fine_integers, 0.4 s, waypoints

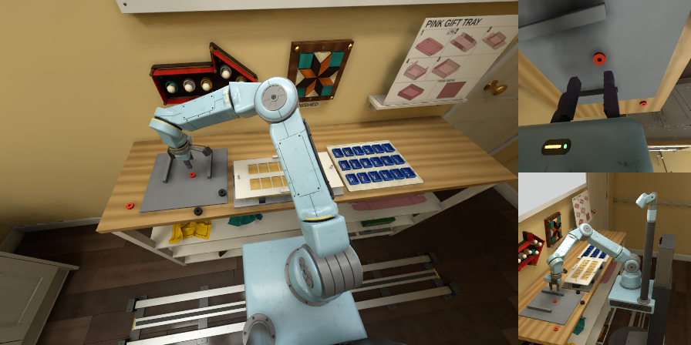R 466 385 96, 1 0 -100, -100 0 -1, 36. Base. Camera 12 175 614, 59 -8 -80, -13 -99 0
46582,38533,9625,-22127,22177,-38,3602,0,0,0

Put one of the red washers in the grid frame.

46648,38481,9634,-22116,22175,-16,3603,0,1503,0
